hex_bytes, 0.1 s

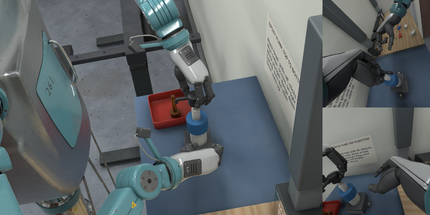R -3 783 616, 12 57 81, 99 0 -15, 16, tips 16 25 125, 15 68 125, 6 44 74. L -19 749 738, 0 100 0, -66 0 75, 24, tips 15 -26 124, 21 -64 125, 4 -64 125. Camera 955, -9 72 69, 99 13 0

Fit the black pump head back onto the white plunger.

800800800800800800D4780080080080080080080080080080280C81A80181D801E8B800800800800800800800800800
